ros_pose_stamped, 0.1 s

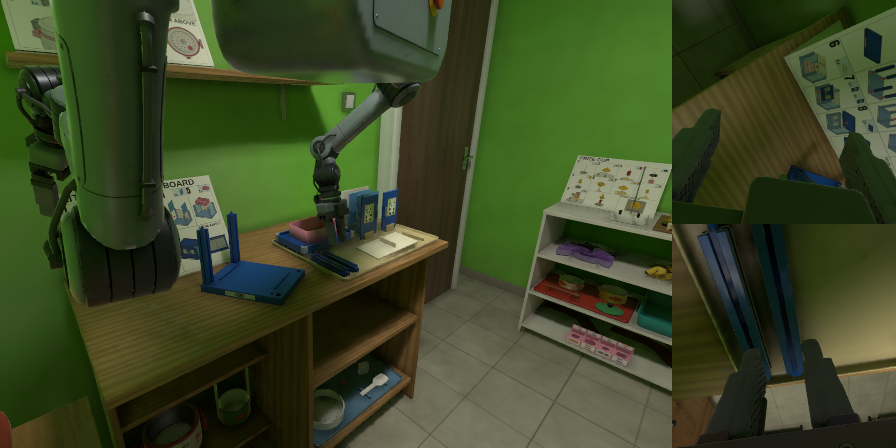R 275 -471 92, -24 7 -97, -28 -96 0, 30. L 524 127 333, 49 -11 -86, 47 -80 37, 94. Base. Camera -233 418 500, 47 -82 -33, -86 -51 2
right_pose: {position: {x: 0.2749, y: -0.4706, z: 0.0919}, orientation: {x: -0.982, y: 0.139, z: 0.123, w: 0.018}}
right_gripper: {position: 0.0303}
left_pose: {position: {x: 0.5238, y: 0.1273, z: 0.3329}, orientation: {x: 0.920, y: 0.290, z: 0.228, w: 0.130}}
left_gripper: {position: 0.0940}
base: {forward: 0.0000, left: 0.0000, turn_left: 0.000}

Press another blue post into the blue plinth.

right_pose: {position: {x: 0.2692, y: -0.4751, z: 0.0826}, orientation: {x: -0.980, y: 0.144, z: 0.136, w: 0.017}}
left_pose: {position: {x: 0.5236, y: 0.1276, z: 0.3327}, orientation: {x: 0.920, y: 0.290, z: 0.228, w: 0.130}}
base: {forward: 0.0001, left: 0.0000, turn_left: 0.000}
